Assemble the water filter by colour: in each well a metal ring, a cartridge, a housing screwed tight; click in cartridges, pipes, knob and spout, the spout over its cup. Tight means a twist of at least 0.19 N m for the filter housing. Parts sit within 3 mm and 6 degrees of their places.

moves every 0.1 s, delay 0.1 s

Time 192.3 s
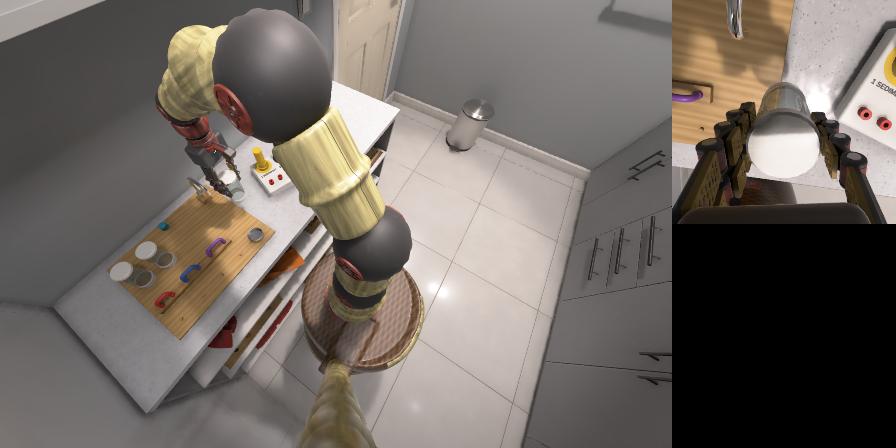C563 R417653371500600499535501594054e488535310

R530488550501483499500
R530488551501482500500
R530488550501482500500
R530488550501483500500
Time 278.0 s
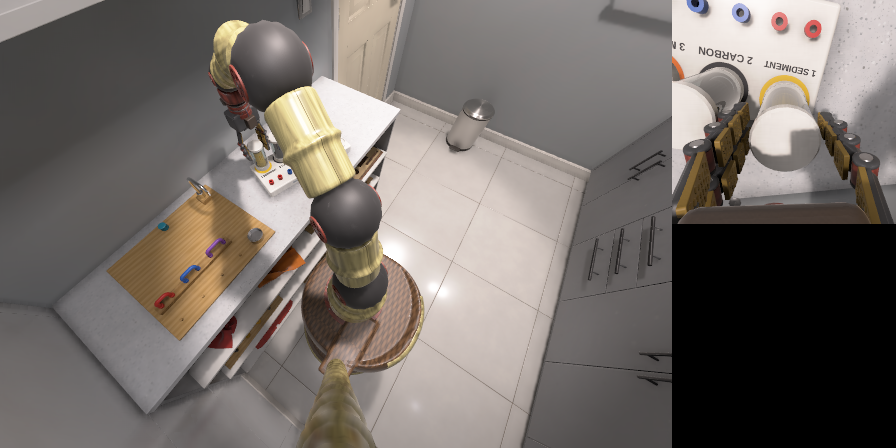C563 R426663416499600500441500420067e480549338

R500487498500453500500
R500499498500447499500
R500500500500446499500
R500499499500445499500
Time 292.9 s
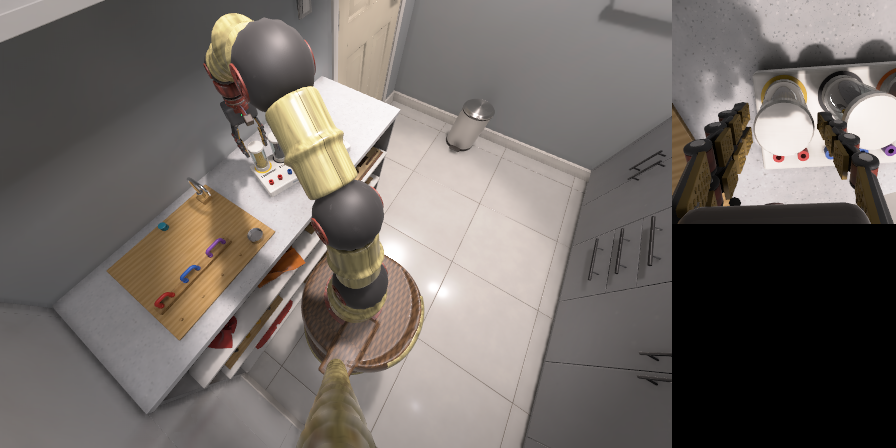C563 R425660416499600501574500568067e481548337

R501499498500443499500
R501499499500443499500
R500498499500442500500
R500498499500442500500
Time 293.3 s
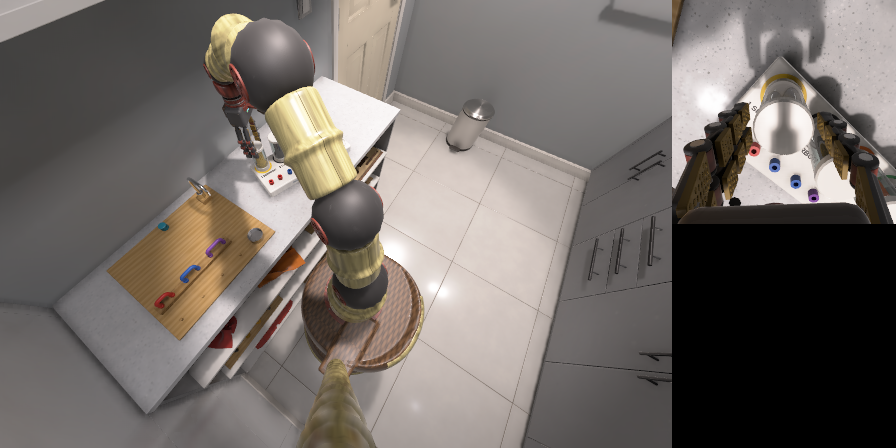C563 R425660416500600500500500600067e481548337

R501498499501442500500
R501498498501442500500
R500498498500443500500
R500498498500443500500
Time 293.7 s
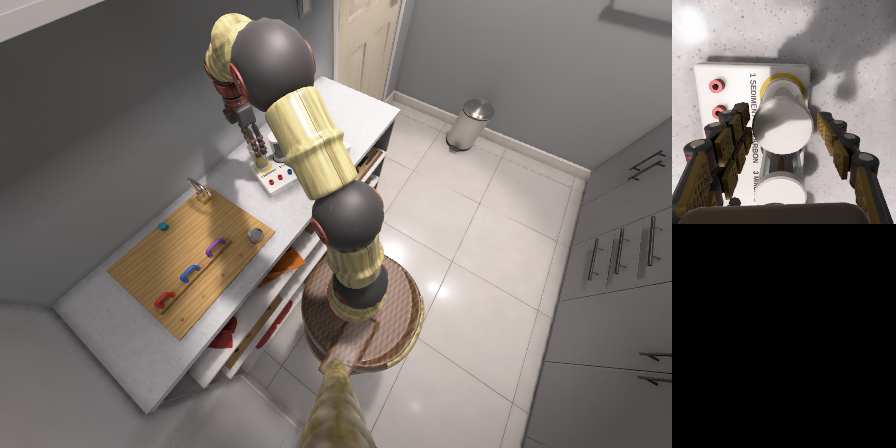C563 R425660416500600501426499567067e481548336

R500499499500442500500
R501498499500445500485
R501498499500462500500
R500498499500480500500
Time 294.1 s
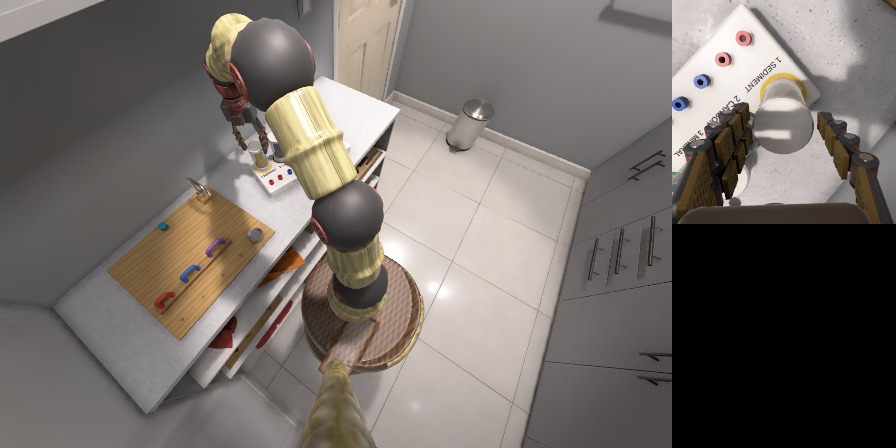C563 R425660416500600500400500495067e481548337

R500498499500492500500
hold
R501498498501500500500
R500499498501502500500
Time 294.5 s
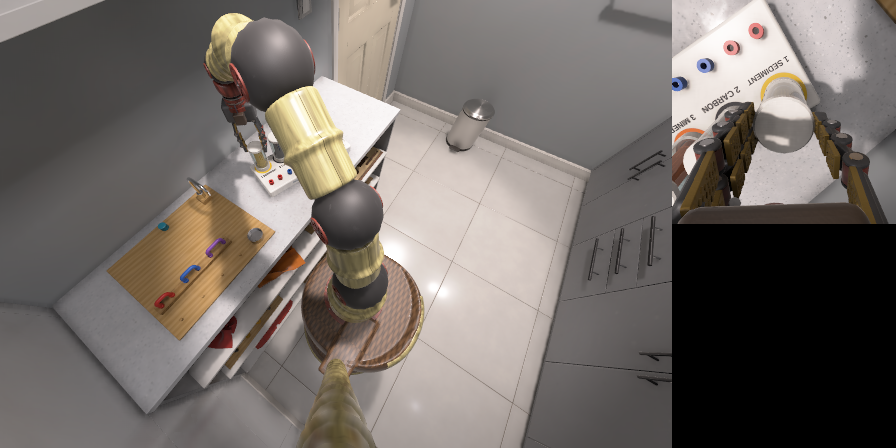C563 R425660416500600500401500483056e481548337

R500500498500508500500
R500501498500517500494
R500501498500533500500
R500501498500547500500
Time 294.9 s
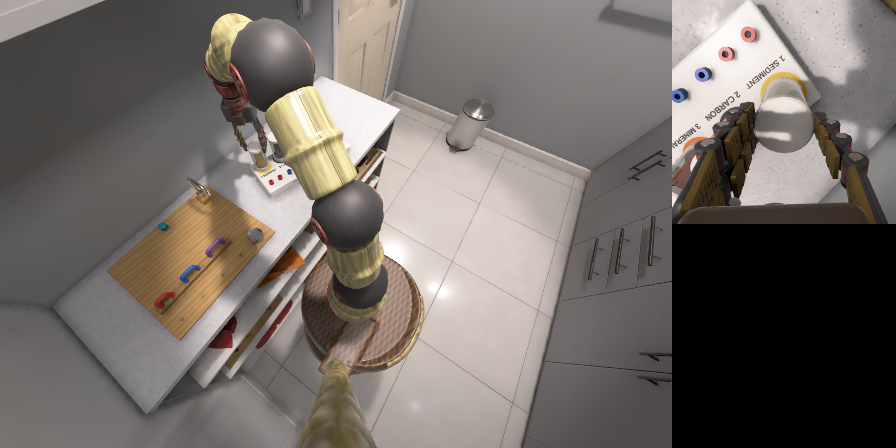C563 R425660416500600501400500500056e481548337

R500501498500554500500
R499501498500556501500
R499501498500556501500
R499501499500556501500
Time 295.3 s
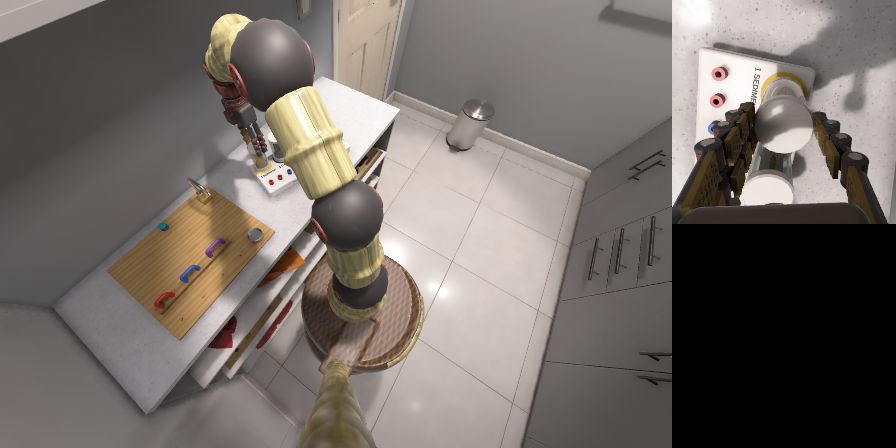C563 R425660416500600501428500569056e480548337

R499500499500555501500
R499500499500555501500
R499500499500556501500
R498500499501556501500
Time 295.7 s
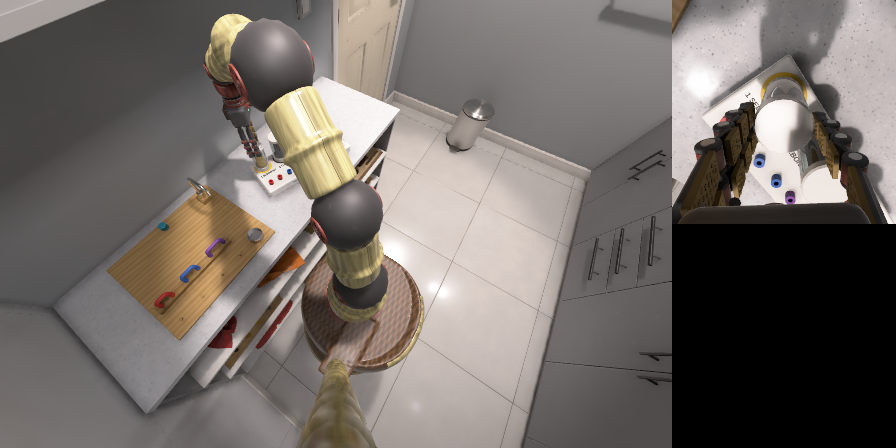C563 R425660416500600500498500600056e480548337

R498500499501556501500
R498500500501556501500
R499500500501556501500
R499500500501556501500
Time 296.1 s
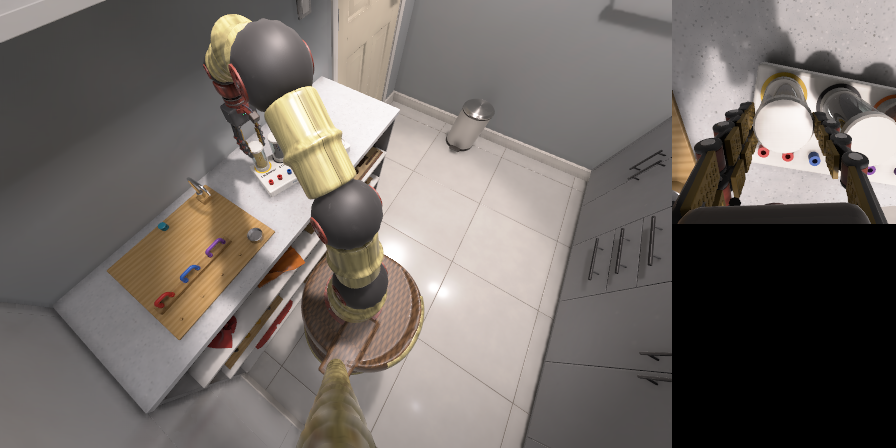C563 R425660416500600500570500572056e480548338

R499500500501555501500
R499500500501555500500
R499499501501556500500
R499499501501556500500
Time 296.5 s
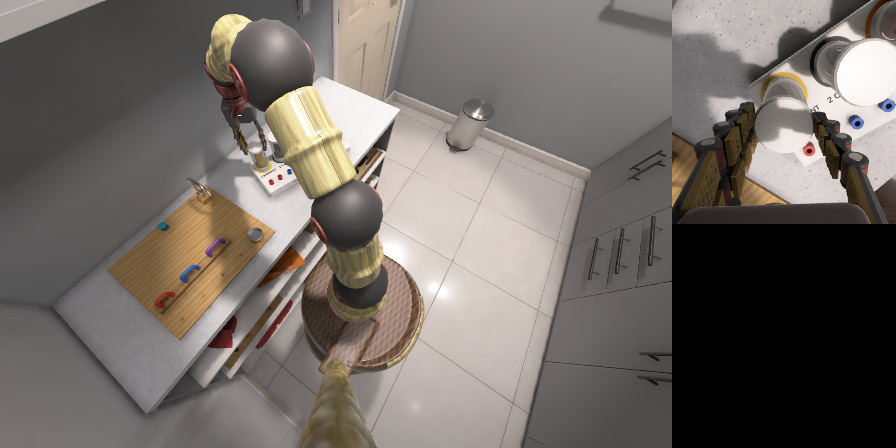C563 R425660416500600500600500501056e480548338

R500499501501556500500
R500499501501556500500
R500499500501556500500
R500499500501555500500
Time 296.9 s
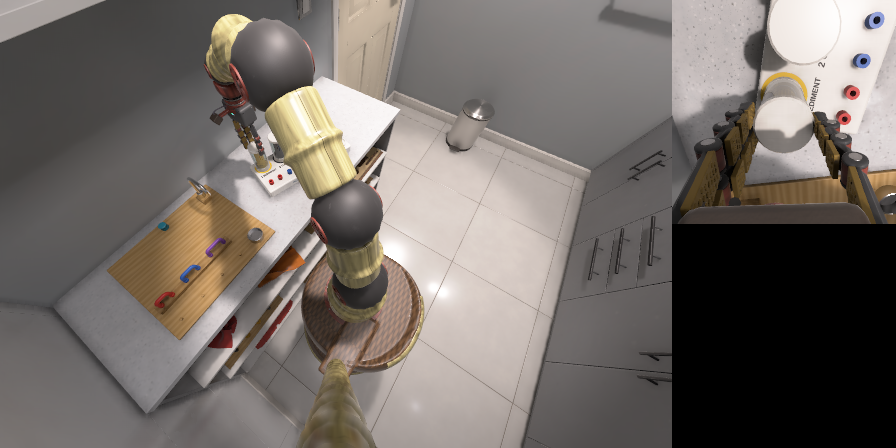C563 R425660416500600500571500430056e481548338

R500499500501556500500
R501499500501554500500
R500499500501542500500
R500499500500528500500
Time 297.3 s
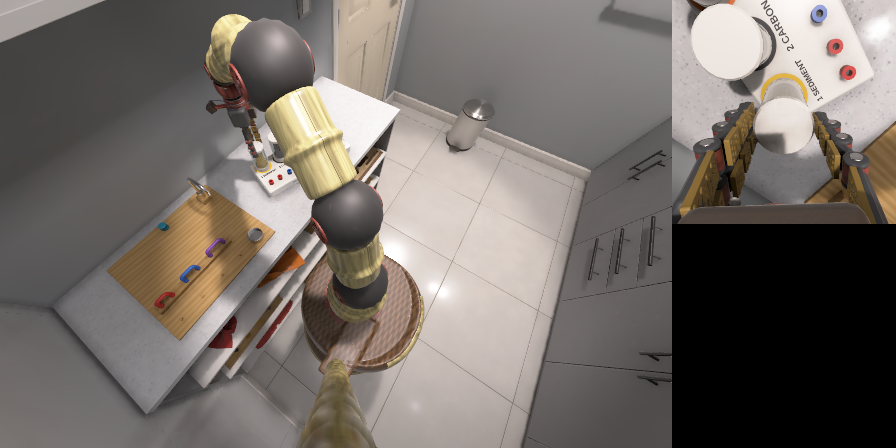C563 R425660416500600501507501400057e481548337

R501498499500515500500
hold
R500498499500505500500
hold
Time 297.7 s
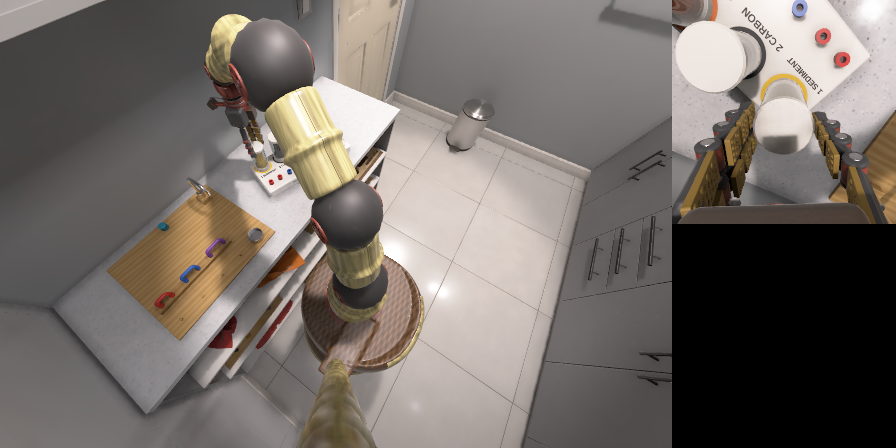C563 R425660416500600500493500400056e481548337

hold
R500499500500503501500
R500499500500501501511
R500500500500500500500
hold
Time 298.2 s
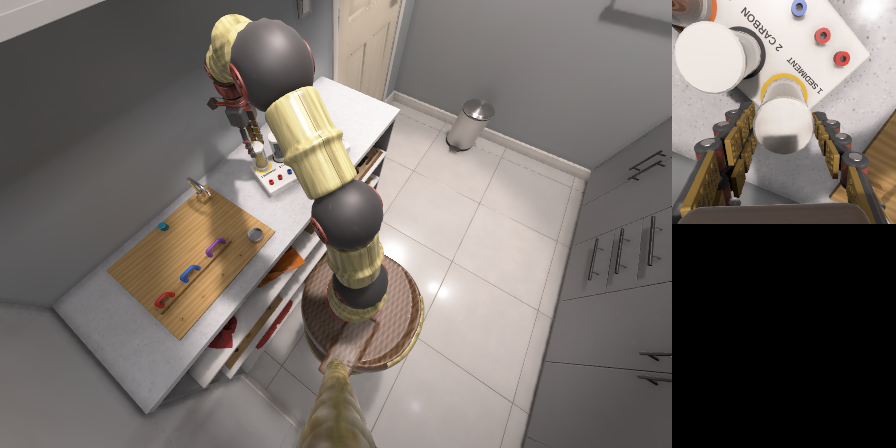C563 R425660416500600500493500400055e481548337

R499500500500499500500
hold
hold
hold
hold
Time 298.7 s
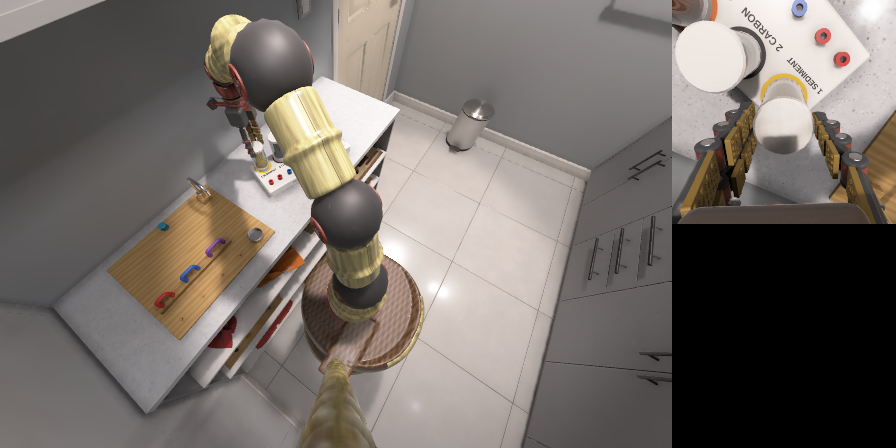C563 R425660416500600500493500400055e480548338

hold
hold
R502497498
hold
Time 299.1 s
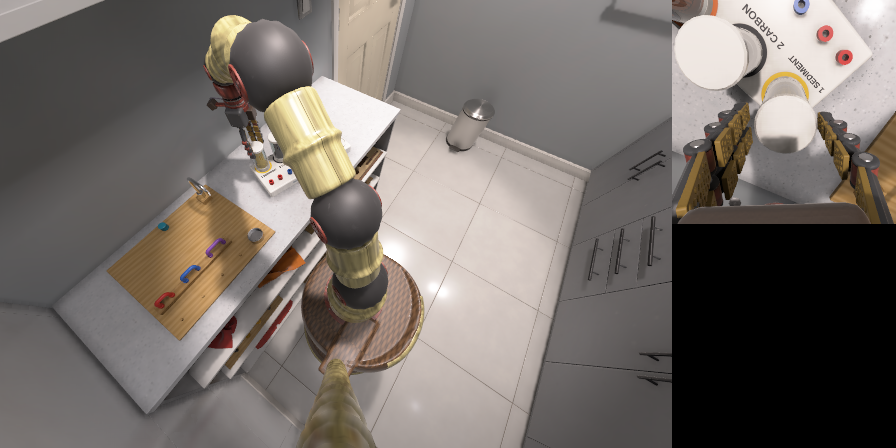C563 R425661416500600500494500400067e481548337

hold
hold
R500491499
R500483498
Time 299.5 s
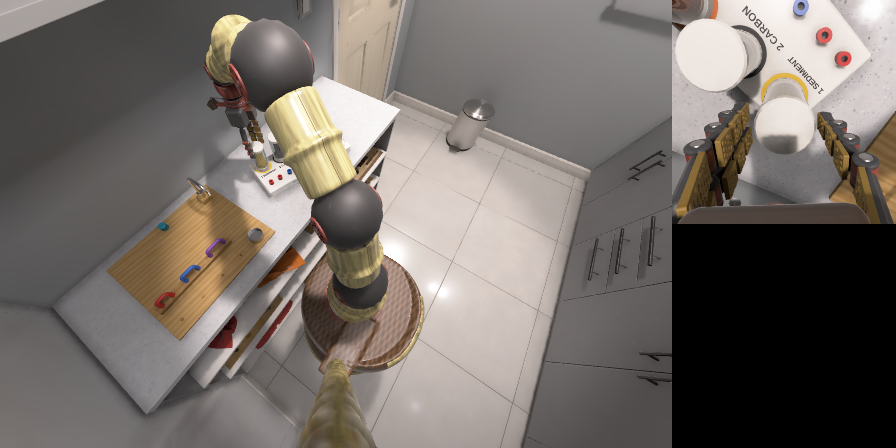C563 R425661416500600500494500400067e481548337

R499476496
R499477491500500500467
R497482487500498500500
R495489482500496500500
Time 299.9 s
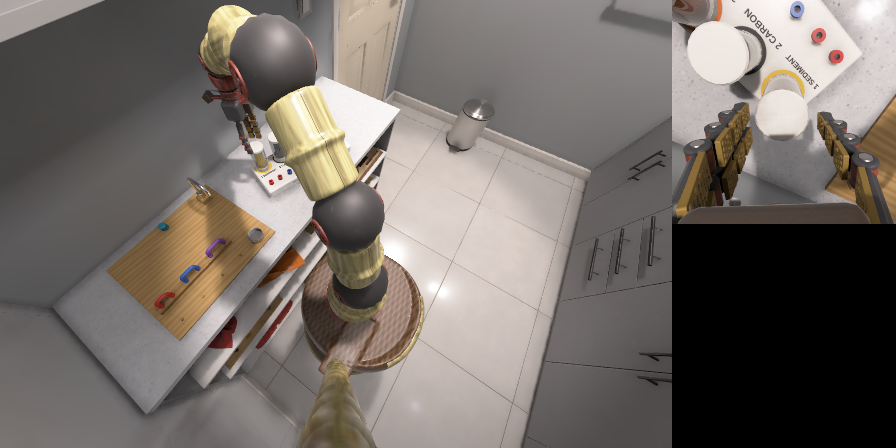C563 R425653415500600500494500400067e482546334

R492493474500491500500
R490495464500486500500
R487495454500483500500
R485496447500482500500
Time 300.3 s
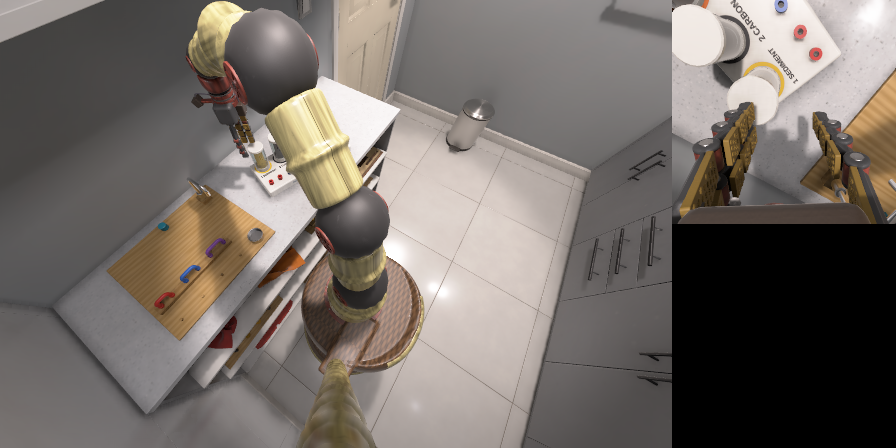C563 R422650404500600501506501400053e483542327

R483496444500482500500
R483497444499482500500
R483498444499481500500
R484500445499481500500
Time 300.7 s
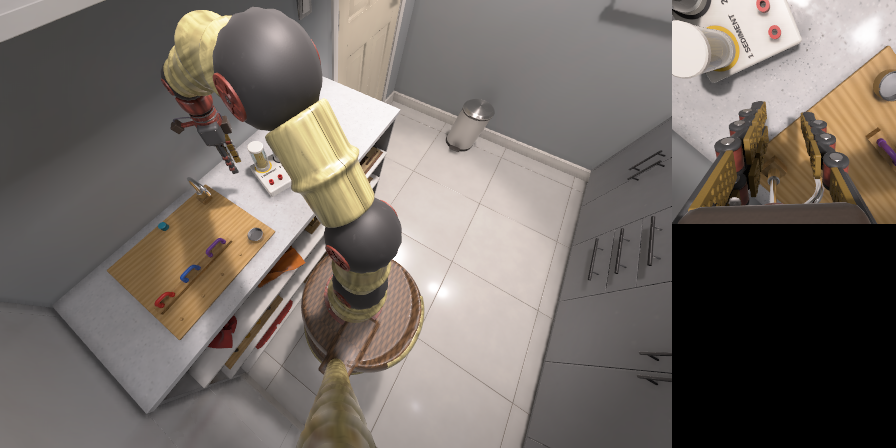C563 R415649383500600501532501405034e485538316

R485503447499481500500
R486506450499482500500
R485509451499483500500
R485513452499485501500
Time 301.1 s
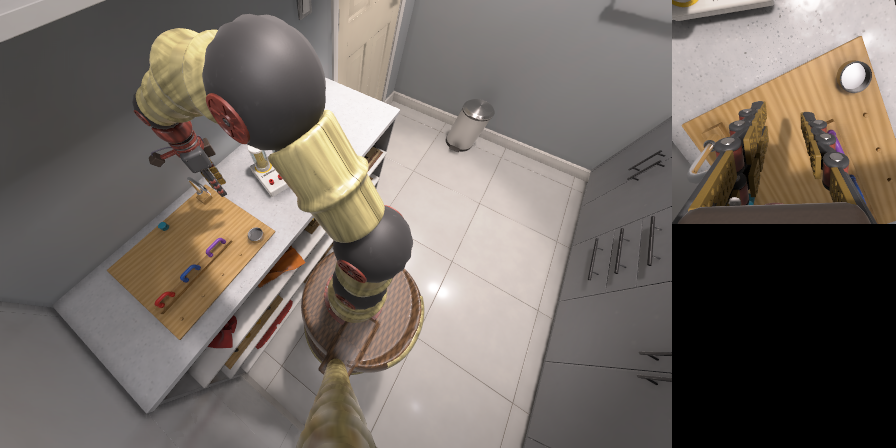C563 R408651361500600501556501417034e486535307

R486518451499485501500
R487522452499484500500
R488524456499484500500
R489523463499485500500
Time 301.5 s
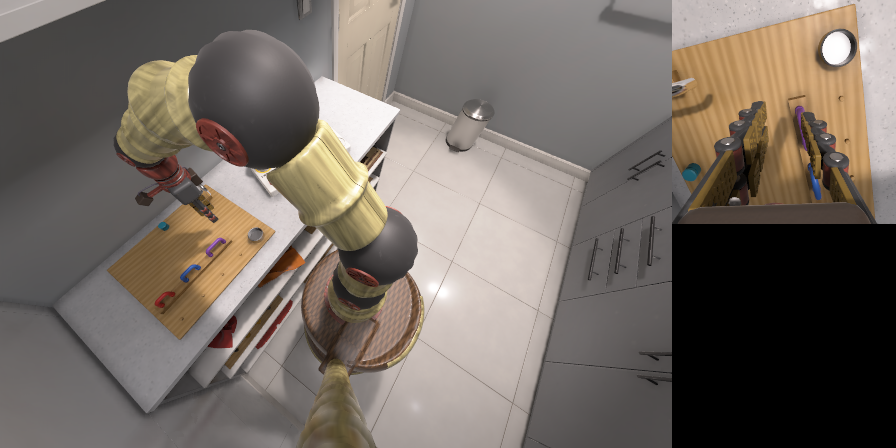C563 R402658341500600501573501432034e484536302

R493521472499490501500
R495518481499494501500
R498515489
R499513495
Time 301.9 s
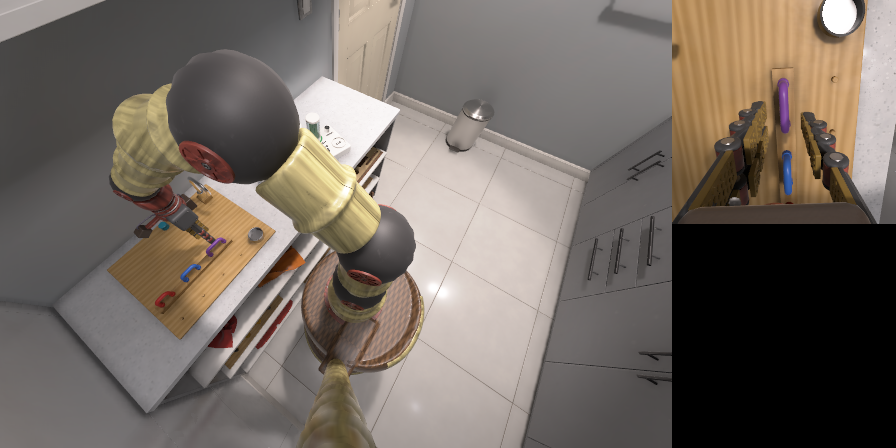C563 R398667328500600501583501444034e480538300

R501508498
R501502500
hold
hold
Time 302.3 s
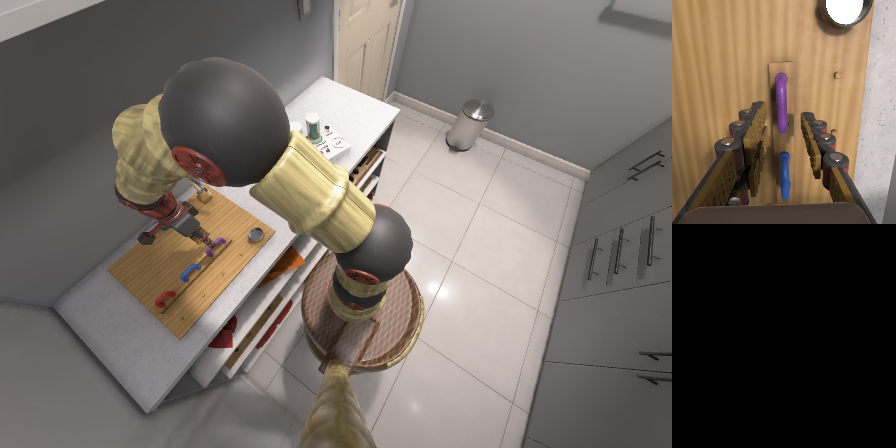C563 R398672326500600501583501445034e478539300

hold
hold
R502499502
hold
hold
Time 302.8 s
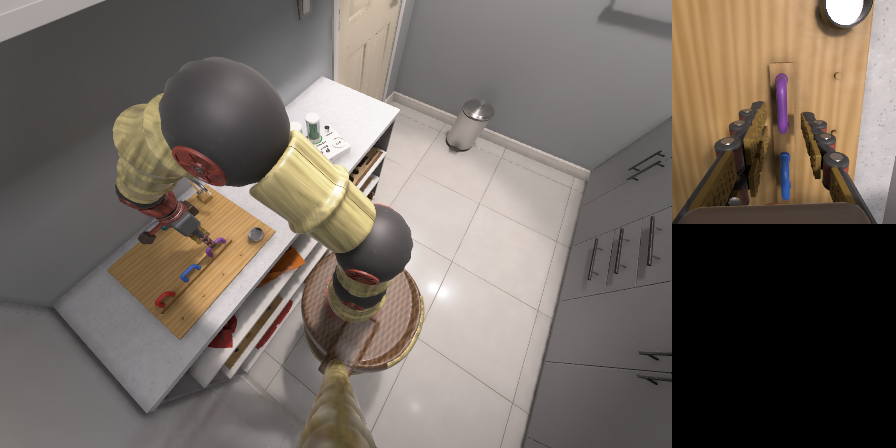C563 R398672327500600501583501445034e478539300

hold
R501504501
R501511502499500500500
R501520502499501499500
R500523502499501500466
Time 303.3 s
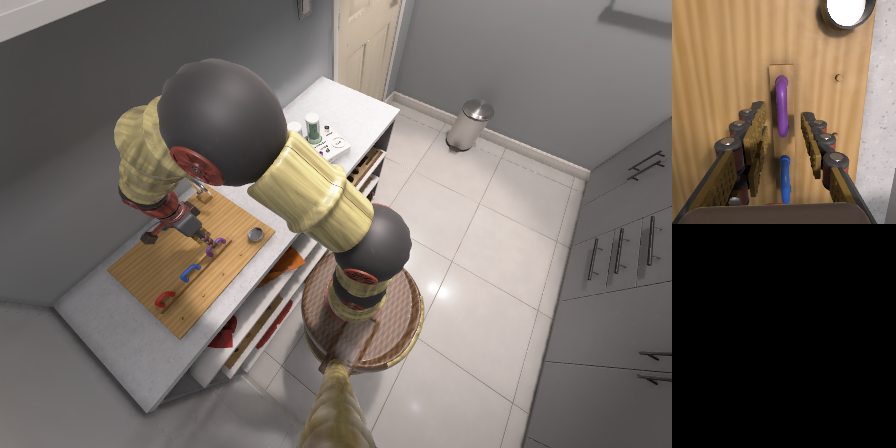C563 R398674327500600500583500445034e476540301

R501521500500500500500
R502514500
R502505500
R502500500
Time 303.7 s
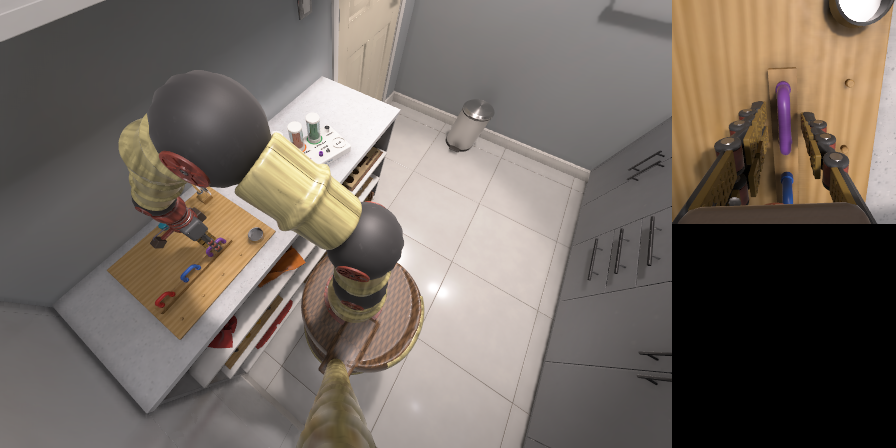C563 R398683327501600500583499444034e472543302

hold
hold
hold
R501497500
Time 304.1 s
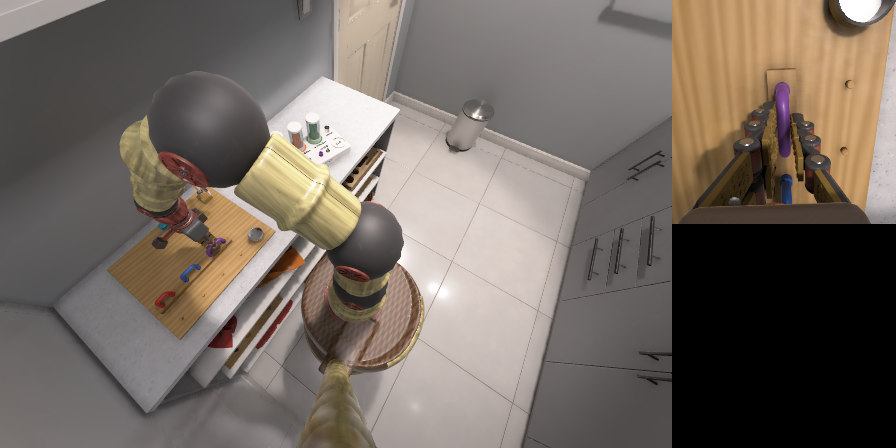C563 R398683328500600500583500444011e471544303

R501492500
R501486500
R501482500
R502483500
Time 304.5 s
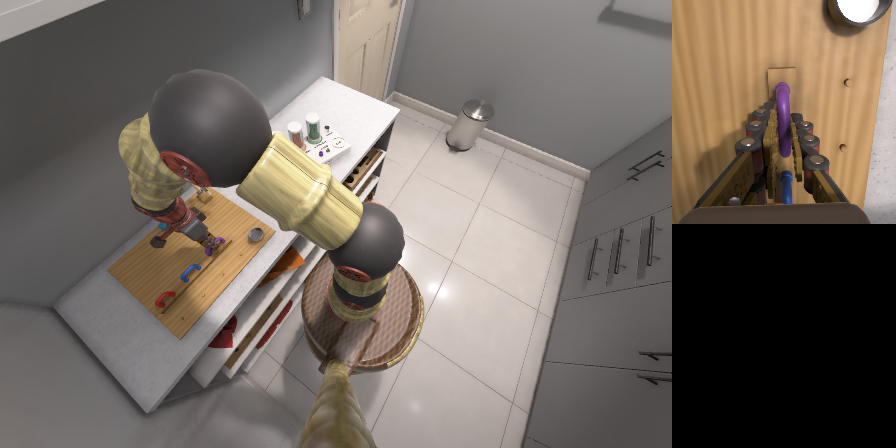C563 R398681327500600500583500444010e473543302

R502489501
hold
R501499500
hold
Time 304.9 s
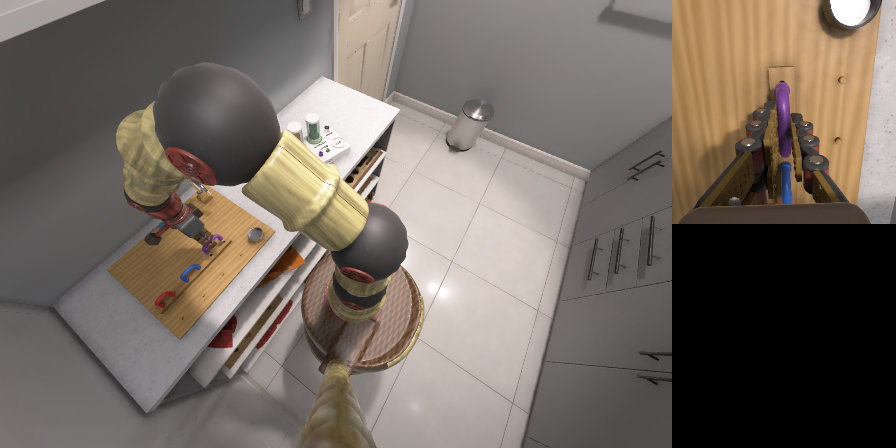C563 R398677328500600500583500444010e475541302

hold
hold
R504493504
R509488510
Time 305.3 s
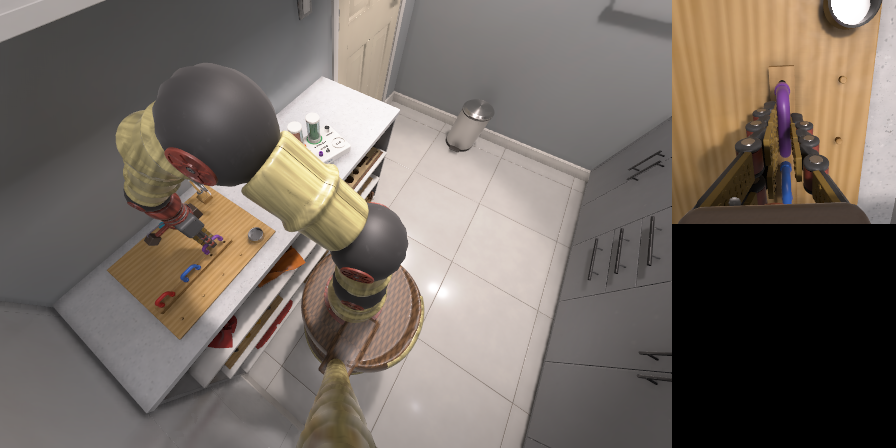C563 R398677327500600500583500444010e475541301

R517486521500502500500
R526487531500504500500
R533490539500504500500
R536492543500504500500
